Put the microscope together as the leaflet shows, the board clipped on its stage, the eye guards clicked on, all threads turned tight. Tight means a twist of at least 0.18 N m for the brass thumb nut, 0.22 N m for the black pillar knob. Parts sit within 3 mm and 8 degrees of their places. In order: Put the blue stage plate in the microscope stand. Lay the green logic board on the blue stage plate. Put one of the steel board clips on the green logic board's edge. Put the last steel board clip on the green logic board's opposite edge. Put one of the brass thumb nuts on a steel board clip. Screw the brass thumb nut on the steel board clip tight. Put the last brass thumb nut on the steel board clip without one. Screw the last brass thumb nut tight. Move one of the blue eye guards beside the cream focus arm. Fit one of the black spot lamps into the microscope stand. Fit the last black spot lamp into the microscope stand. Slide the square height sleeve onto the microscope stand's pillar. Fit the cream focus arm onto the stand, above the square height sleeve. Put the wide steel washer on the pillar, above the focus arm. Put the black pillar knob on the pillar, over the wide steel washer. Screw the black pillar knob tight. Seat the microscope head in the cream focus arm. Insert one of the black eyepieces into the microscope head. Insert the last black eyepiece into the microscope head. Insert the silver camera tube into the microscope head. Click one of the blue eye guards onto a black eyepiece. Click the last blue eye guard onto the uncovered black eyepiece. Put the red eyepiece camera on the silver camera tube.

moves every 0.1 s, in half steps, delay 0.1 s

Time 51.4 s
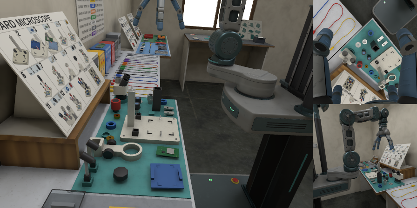C526 R507520475500600500503500400160t500407658i593500658m500593658r407500658e578469478

hold
R500494500
R500480500e500482500
R500468500e500464500
R500464500e502458501
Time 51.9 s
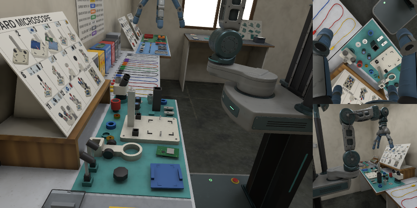C526 R507515475500600500503500400160t500407658i593500658m500593658r407500658e578466478

R500472500e500470500
Re500486500
hold
hold
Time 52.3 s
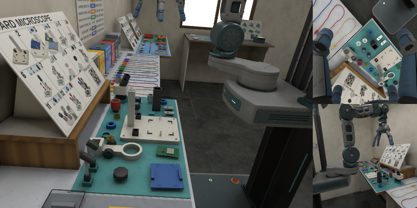C526 R507513475500600500503500400160t500407658i593500658m500593658r407500658e578462478

hold
hold
B499500503
B498500509
B496500519
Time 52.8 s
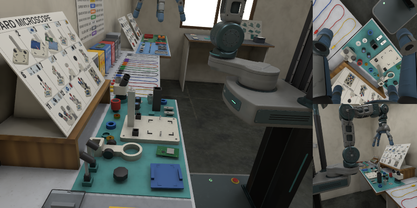C526 R508513473500600500504500400160t500407658i593500658m500593658r407500658e578462478

B493500529
B491500538
R501498498 B489500546
B487499553
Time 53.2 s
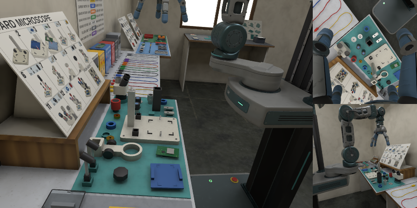C526 R509513461500600500515500401160t500407658i593500658m500593658r407500658e579462473

R501500498 B485499559
B484499564
B483499570
B482499574
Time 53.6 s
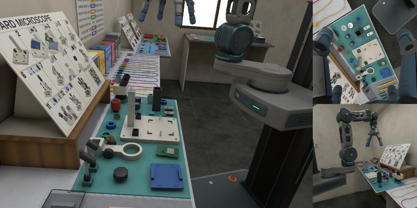C526 R517513439500600500534500406160t500407658i593500658m500593658r407500658e583462465

R501500498 B481499577
B481498579
B480498581
B480498579
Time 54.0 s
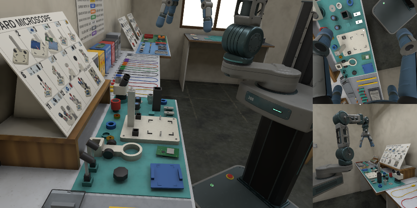C526 R534513412500600500558500419160t500407658i593500658m500593658r407500658e589462455

B481498576
B482498574
B483499570
B484499566
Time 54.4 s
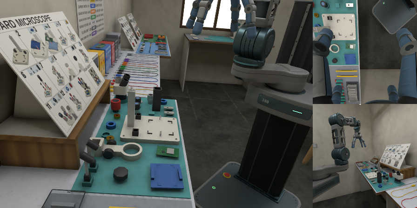C526 R550513395500600500574500432160t500407658i593500658m500593658r407500658e597462449

B485499561
B486499555
B488499547
R497500501 B491499539
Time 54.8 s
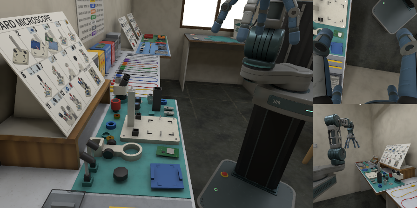C526 R567513385500600500584500446160t500407658i593500658m500593658r407500658e604462445

R497500501 B493499531
B494499522
B497499513
R499500502 B501499502
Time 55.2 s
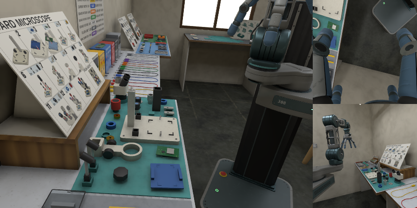C526 R574513381500600500588500452160t500407658i593500658m500593658r407500658e607462444

B510499490
B524499476
R497502498 B538498465
R495502497 B548498456
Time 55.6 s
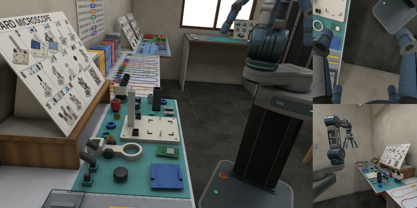C526 R563513379500600500584500446160t500407658i593500658m500593658r407500658e600462439

B554497450
B557497447
B555497449
B548498455
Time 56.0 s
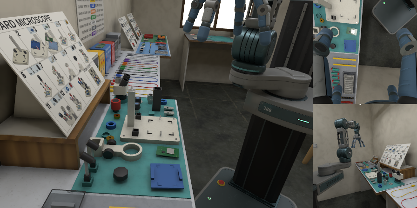C526 R532513374500600500573500431160t500407658i593500658m500593658r407500658e582462428

B537499464
B524499477
hold
R504498500
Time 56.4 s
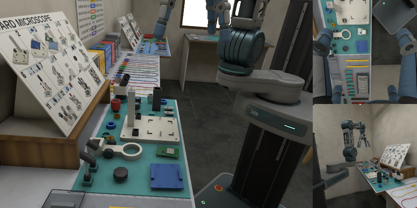C526 R522513374500600500569500427160t500407658i593500658m500593658r407500658e573462423

hold
hold
hold
hold
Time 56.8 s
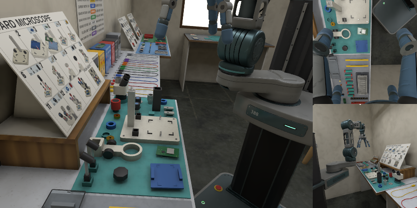C526 R523513374500600500569500427160t500407658i593500658m500593658r407500658e574462423

hold
hold
hold
hold
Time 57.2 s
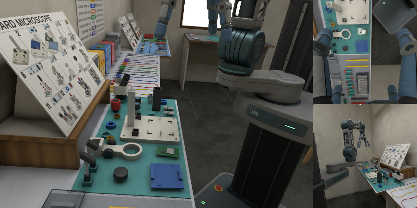C526 R523513374500600500569500427160t500407658i593500658m500593658r407500658e574462424

R500522493500504500500t500506500i494500500m500494500r506500500
R496548486500510500500t500512500i488500500m500488500r512500500
R493572480500518500500t500511500i489500500m500489500r511500500
R493590477500522500500t500511499i489500499m500489499r511500499
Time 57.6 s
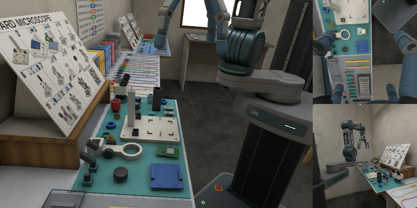C526 R522522372500600500563500422146t500418658i583500658m500583658r417500658e573462423

R494600475500526500500t500511500i489500500m500489500r511500500
R494602475499528502500t500511500i489500500m500489500r511500500
R494602475499528502500t500512500i488500500m500488500r512500500
R493604477499530502500t500511500i489500500m500489500r511500500
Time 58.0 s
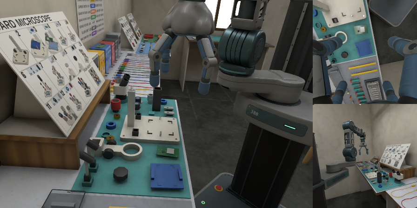C526 R520546366500600501544500410116t500434658i568500658m500568658r432500658e569462417

R493604477499530502500t500511500i489500500m500489500r511500500
R494604475497530501500t500505500i496500500m500496500r504500500
R494604475497530501500t500504500i496500500m500496500r504500500
R494604475499530502500t500501500i499500500m500499500r501500500
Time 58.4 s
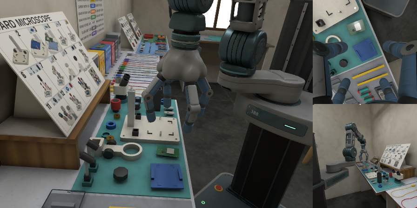C526 R519569361500600500523500403101t500442658i561500658m500561658r439500658e561464407

R493602477499528502500t500509499i486500499m500486499r514500499
R493600477499526502500t500501500i497500500m500497500r503500500
R492588482499522502500t500508499i486500498m500486498r514500498
R495574485499516502500t500496500i503500500m500503500r497500500
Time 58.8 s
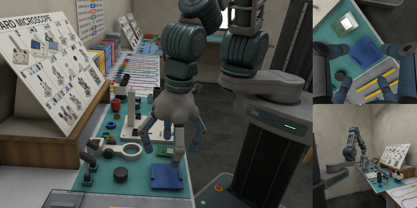C526 R518587357500600501507501400088t500446657i553500657m500553657r447500657e552470394

R498554492499510502500i504500500
R499536497
R500518500
hold
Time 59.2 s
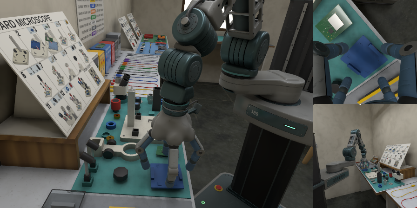C526 R517596356500600500503500400095t500443657i557500657m500556657r444500657e548474388

hold
hold
R497512501
R497524501498498499500
R497528501
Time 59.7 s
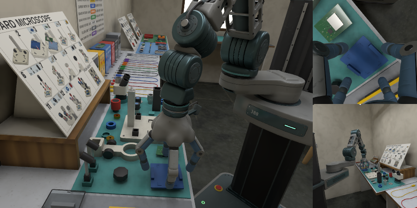C526 R517597356500600500503500400095t500443657i557500657m500557657r443500657e547475388

R497522501500500500500
R500512500
hold
hold
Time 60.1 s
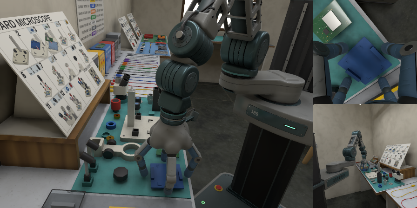C526 R517601356500600500503500400095t500443657i557500657m500557657r443500657e545477386

hold
Rt500489500i494500500m500508500r507500500
hold
Rt500490500i494500500m500508500
